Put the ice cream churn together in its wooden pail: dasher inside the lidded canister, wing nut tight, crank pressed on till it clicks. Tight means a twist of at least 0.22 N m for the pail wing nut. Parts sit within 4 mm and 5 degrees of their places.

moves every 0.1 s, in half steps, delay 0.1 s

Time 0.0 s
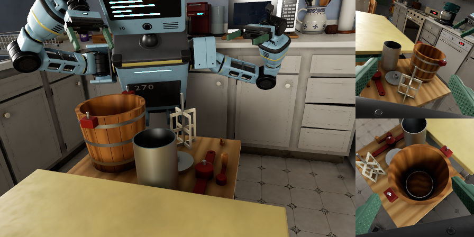C525 R431531463537577448428489432110e353539496 L557534487422515439438494578110e610591562

hold
R501492502e506502493 L501492502
R499476503e517498484 L499478503e501476506
R499462503e521488484 L499462503e500458511
R501458502e519478487 L500458500e500452511
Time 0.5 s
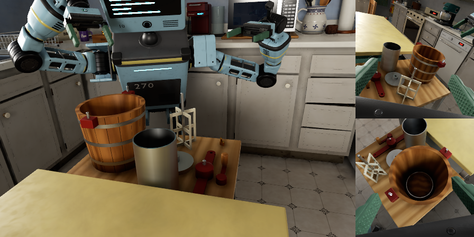C525 R431528463537577448428489432110e355539494 L557530488422515439438494578110e610588562

R502464499e516480491 L500464500e500458511
R500480496e514492492 L501478497e501472508
Re509504492 L500494496e501490506
hold
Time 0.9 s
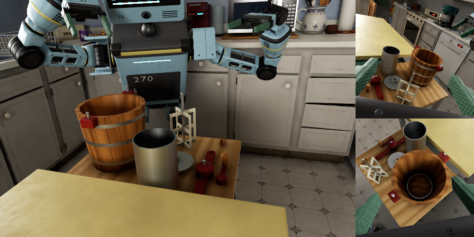C525 R431521463537577448427489432110e359536491 L557524488422515439438494578110e610579565

R502500499
hold
hold
B500499500
B500494500
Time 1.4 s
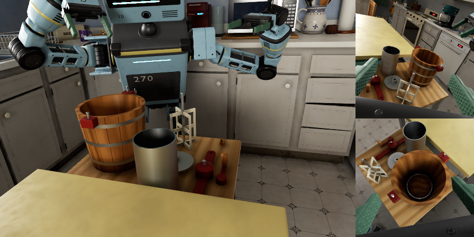C525 R431521463537577448427489432110e360536491 L557524487422515439438494578110e610579565

R498500501 B500486500
B500478500
B500473500
B500470500
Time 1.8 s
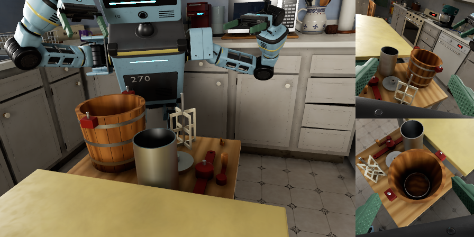C525 R424521462537577448427489432110e351536490 L551524487422515439438494578110e601579564

B500469499
B500470499
B500474500
B500480500
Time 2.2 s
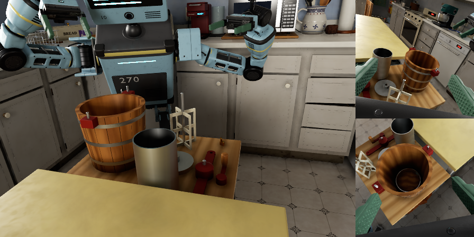C525 R410522461537577448427489432110e338536489 L537524486422515439438494578110e589579563

B500487500
hold
hold
hold
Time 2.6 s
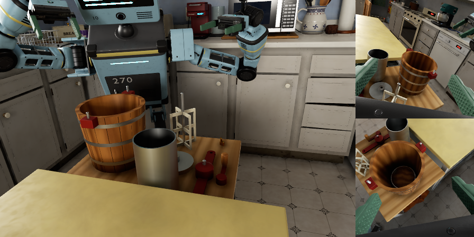C525 R406522461537577448427489432110e335536489 L532524485422515439438494578110e585579562

B500499500
Le495510485
Le492520477
L502500499500500500460e491518475
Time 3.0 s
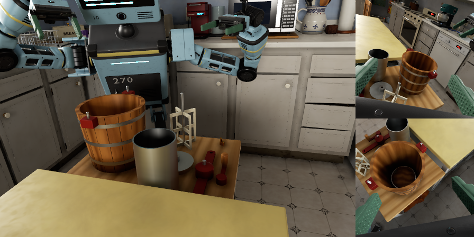C525 R405521461537577448427489432110e334536489 L532524485422515439438494578110e584581560

R494500507e487496510 L497506488500498500460e494510481
R479500516e471490524 L487512471500496500460
R466500526e451486541 L475518448500492500460
R458500534e439484555 L468526427499486498467
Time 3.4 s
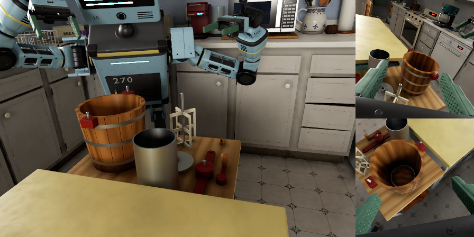C525 R403522463537577448427489432110e328534494 L530526481423515437436494577066e584581557

R458500534e446482556 L464532413499480498500
R468500527e463492540 L462534409501476497500e511458486
R482500514 L464536409503476497500e500480454
L466536408505476496500e486502428
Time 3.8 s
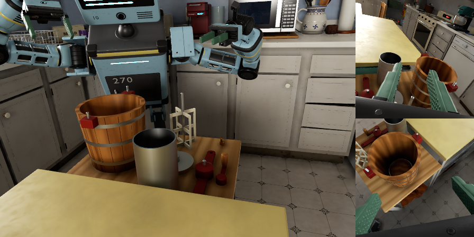C525 R395522470537577448427489432110e320532503 L522533462434517427425495566040e585574552

R500500500 L465536406507474495500e475510413
R500500500 L465536406509474492500e464512404
L463538407513474490500
L463538407517474488500
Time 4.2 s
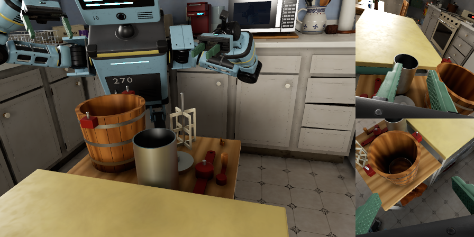C525 R395521470537577448427489432110e320532503 L514541442449525418414496552040e577576532

L465540411521476489500
L466540412526476489500
L469538420527476488500
L471536425527478488500
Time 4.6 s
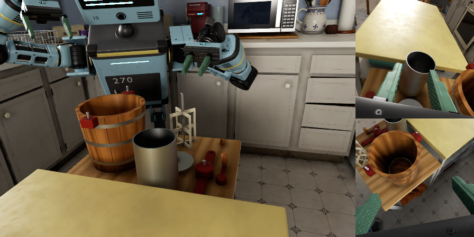C525 R395522470537577448427489432110e320532503 L506549423467543416407497535040e564574511

L473534433528480490500
L475534439531482491500
L478534444534484492500
L478532451534484494500
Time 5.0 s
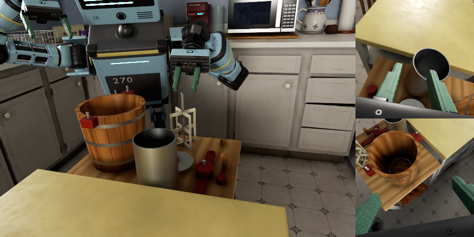C525 R395521470537577448427489432110e320532503 L501557409482563424402499521040e549567497

L481532456533484494500
L482532460533486494500
L482534464533488494500
L483536466531488495500
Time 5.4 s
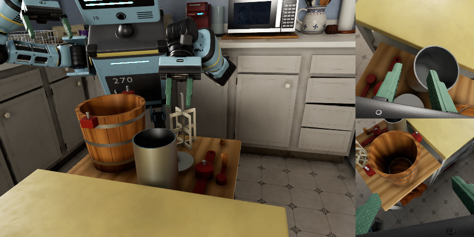C525 R395521470537577448427489432110e320532503 L497563400492578439401499511040e537560490

L487538471525490498500
L490536478516494497500
L495524489508498499500
L498510496
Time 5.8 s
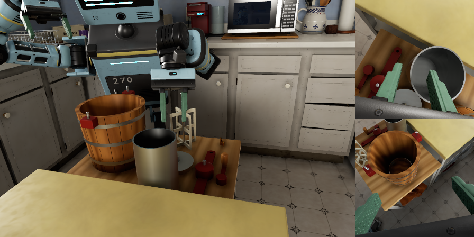C525 R395522470537577448427489432110e320532503 L494571394498589454400500504040e522553485

hold
hold
L504516498
L507534497
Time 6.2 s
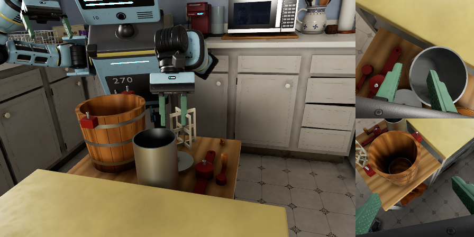C525 R395521470537577448427489432110e320532503 L494572394498589455400500504040e521553485

L508550494
L506556493
L503548492
L501532493
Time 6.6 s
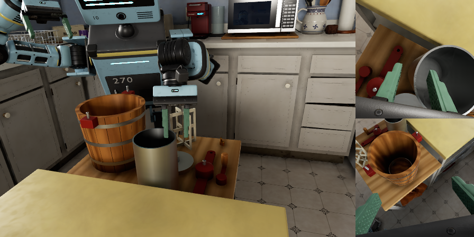C525 R395522470537577448427489432110e320532503 L496583392498589455400500504040e523559486

L498516496
L499506498
hold
L500500500500500500460
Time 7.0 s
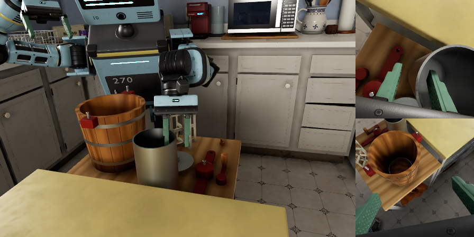C525 R395521470537577448427489432110e320532503 L496587391498589455400500504040e522560486

hold
hold
hold
hold
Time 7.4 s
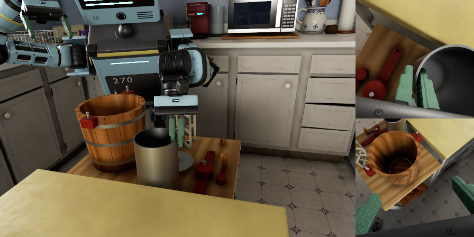C525 R395521470537577448427489432110e320532503 L495587391498589455400500504005e522560486

hold
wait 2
L501480502
L501456502
L495426504498504501500
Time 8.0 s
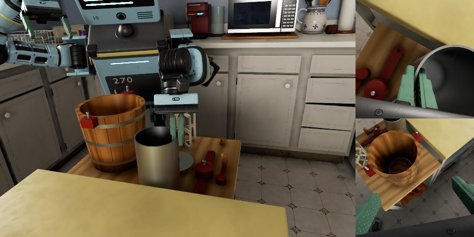C525 R395522470537577448427489432110e320532503 L496582392499589455400501504005e522558485

L493408510499506503500
L495398513499508503500
L495396513498510501500
L491398515498510501500
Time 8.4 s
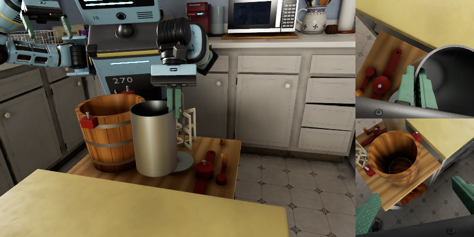C525 R395521470537577448427489432110e320532503 L495562394496589455401500510005e520545485

L488396518501510502500
L486398522500510500500
L483400525498512501500
L471410534498512501500
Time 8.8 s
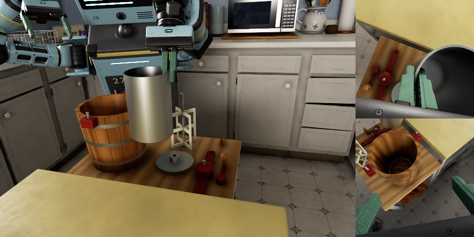C525 R395522470537577448427489432110e320532503 L492540399492589456402500519005e515530487

L458422545499512503500
L443446558500512500500e501494502
L434468568500512500500e508518494
L429486573501510502500e515526495
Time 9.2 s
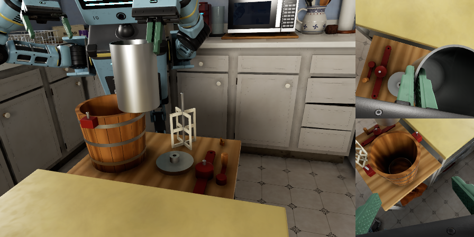C525 R395522470537577448427489432110e320532503 L480527411488589456404501528005e514528488

L427496573501510502500e522512501
L426508574501512502500e528498505
L427518572501512502500e527494506
L437538560503512501500e527498506
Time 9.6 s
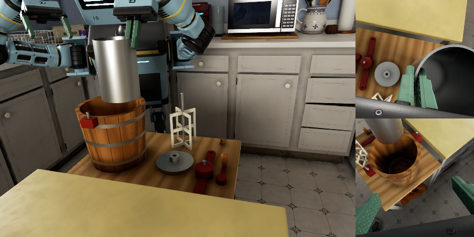C525 R395521470537577448427489432110e320532503 L464528427484589457407500536005e520529488

L451558548503512501500e527512501
L469582529503512501500e529534496
L482596514503510501500
L493600505
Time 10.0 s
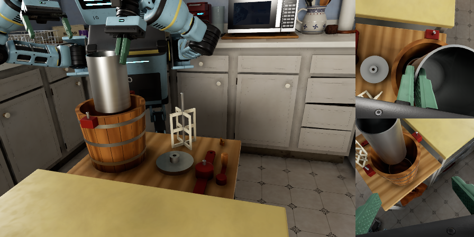C525 R395522470537577448427489432110e320532503 L457542433481589459410501543005e524532488

L498590501501502502500
L498568501
L499548503
L499522503
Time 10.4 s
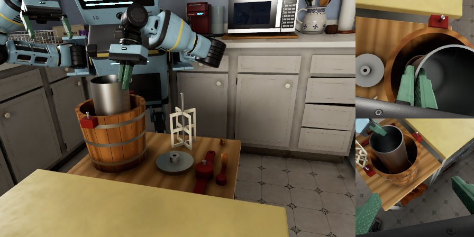C525 R395521470537577448427489432110e320532503 L456561434480589459410500544005e530545487

L500506500
hold
hold
hold
L497510497
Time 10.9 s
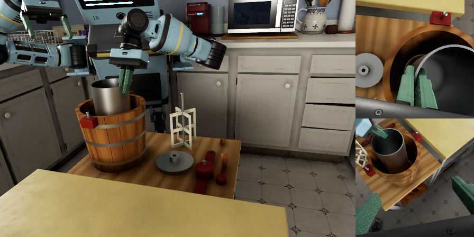C525 R395521470537577448427489432110e320532503 L456562434480589459410500544005e530546487

L494528492
L495552493
L499566498503500501500
L501564502
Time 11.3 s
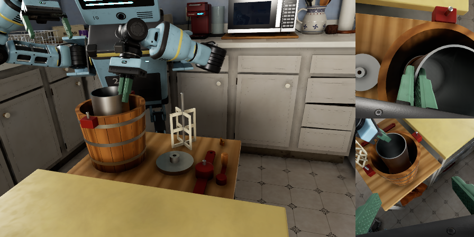C525 R395522470537577448427489432110e320532503 L455572432480589460410500544005e530551487

L501554502
L501542502
L498530501
L498516501
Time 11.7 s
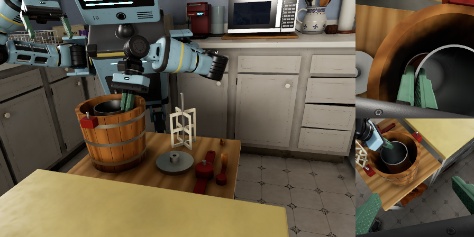C525 R395521470537577448427489432110e320532503 L455582432480589460410500544005e532557488

hold
L500506500
hold
hold
hold
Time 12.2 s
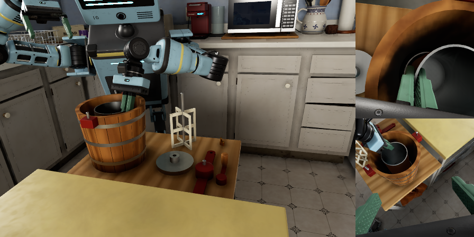C525 R395521470537577448427489432110e320532503 L455582433480590460410500544005e532557488

L499506498498500501515
hold
hold
L499506498
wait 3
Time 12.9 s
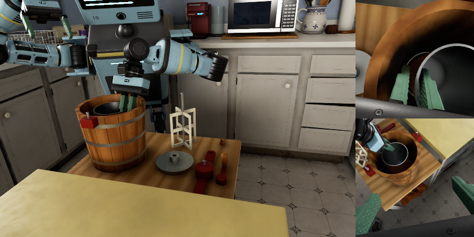C525 R395522470537577448427489432110e320532503 L455583432480590460410500544020e532557488

hold
L500490500
L500474500
L503452503
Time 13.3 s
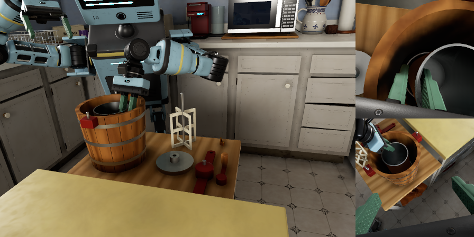C525 R395521470537577448427489432110e320532503 L455582432480589460410500544020e532557488

L513434510502502499500
L530428519502504499500
L553440531501504497500
L571454541502506499516
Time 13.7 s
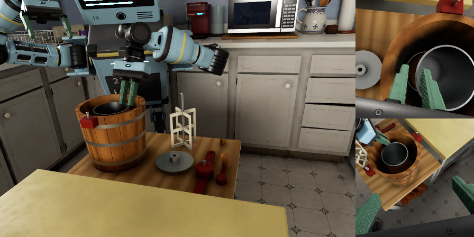C525 R395521470537577448427489432110e320532503 L458570435480590461411500546020e533551488

L580468548504506498500
L585478550504506498500
L585486548502506499500
L586492547502506499500
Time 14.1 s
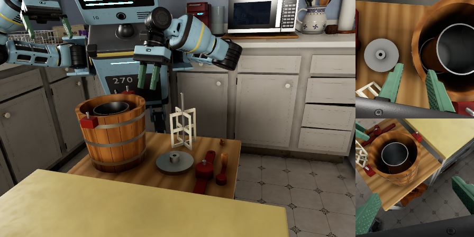C525 R395521470537577448427489432110e320532503 L477561446478590463413500550036e552549498

L586496547503506497500
L583502544503506497500
L578512542504506498500
L559522531504506498500
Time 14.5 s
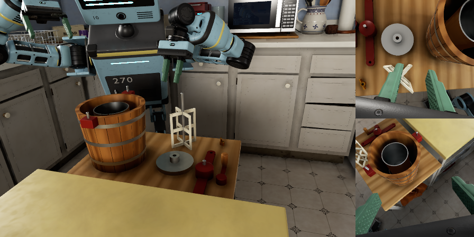C525 R395521470537577448427489432110e320532503 L496561456478591465416500554036e567552510

L536530517
L516526506502502499500
hold
hold
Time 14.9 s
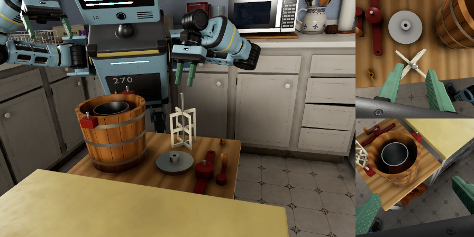C525 R395522470537577448427489432110e320532503 L503566459478592467417500556036e571554515

hold
L496518495
L492538492e501512502
L491552489e502518504
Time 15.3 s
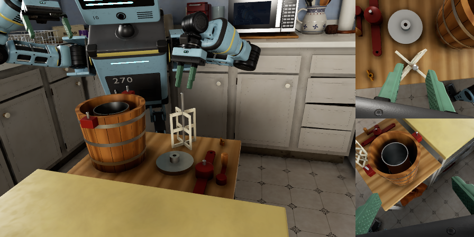C525 R395522470537577448427489432110e320532503 L502570458478592467417500556036e571556515

L491558489e502524504
L493550490
L495536493
L498516496
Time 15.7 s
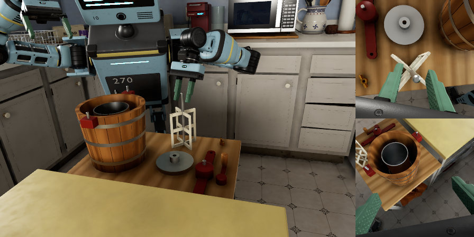C525 R395522470537577448427489432110e320532503 L501580456478592467417500556036e571560515

L500506500
hold
L500500500500500500464
hold
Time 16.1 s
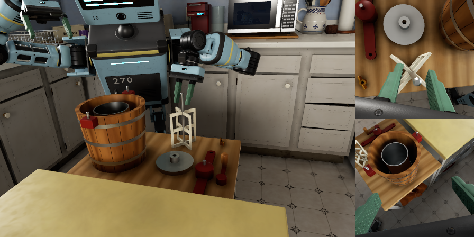C525 R395521470537577448427489432110e320532503 L500581456478592467417500556028e571561516

hold
hold
hold
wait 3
L498480501
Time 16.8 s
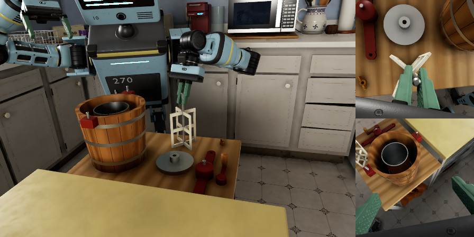C525 R395521470537577448427489432110e320532503 L500581456478592467417500556009e571561516

L497458499500498500500
L495434498500492500500
L490414498500488500500
L486404498500482500500
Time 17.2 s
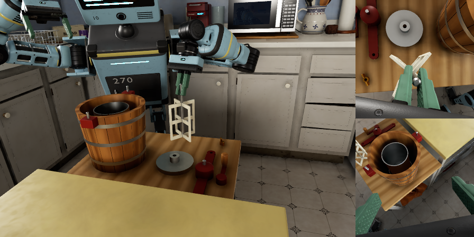C525 R395521470537577448427489432110e320532503 L499568456480592466414500552009e568554511

L481402497500480500500e471426473
L481400495500480500500e472412482
L478400494498480501500e469406490
L473404494498478501500e466400497
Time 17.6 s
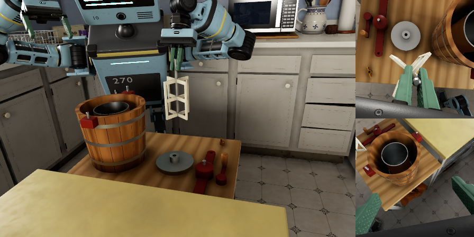C525 R395522470537577448427489432110e320532503 L495546455485592464407500538009e561537507

L471404493500478500500e456408495
L462412488500478500500e440428483
L449422483498476501500e429436479
L431442478498476501500
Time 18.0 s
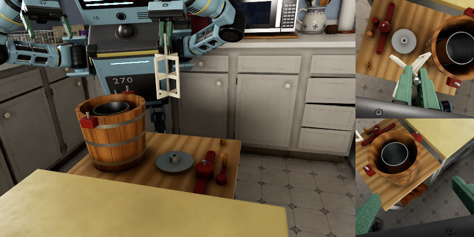C525 R395521470537577448427489432110e320532503 L486527453491592461402499521009e548519504

L418466473500476500500
L410484470500476500500
L406496469500478500500
L406504469500478500500
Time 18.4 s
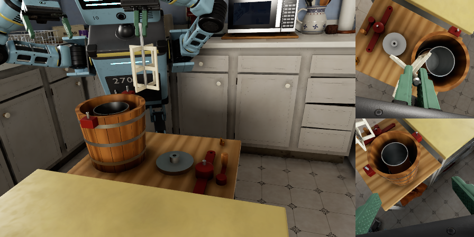C525 R395522470537577448427489432110e320532503 L470522447498592461400500505009e533512499

L408510469500476500500
L413520471498478501500
L423532475498480501500
L449536483500486500500
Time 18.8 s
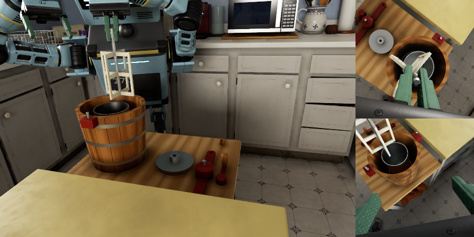C525 R395522470537577448427489432110e320532503 L448526440505592461401499486009e506510495

L474532492500494500500
L492518497
hold
L500500500
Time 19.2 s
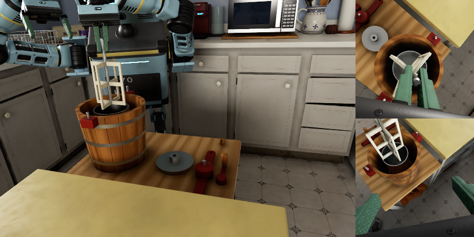C525 R395521470537577448427489432110e320532503 L445531439506592461401499483009e504512494

hold
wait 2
L499508498
L498516496
L498520496
